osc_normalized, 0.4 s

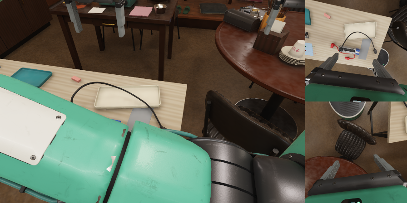R 614 18 293, 0 0 -100, 0 100 0, 110. L 429 539 333, 0 0 -100, 0 -100 0, 110. Camera -14 297 552, 69 16 -71, 22 -98 0

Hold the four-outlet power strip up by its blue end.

[0.001, -0.007, -0.267, 0.000, 0.000, 0.000, -1.00, 0.005, 0.001, -0.263, 0.000, 0.000, 0.000, -1.00]
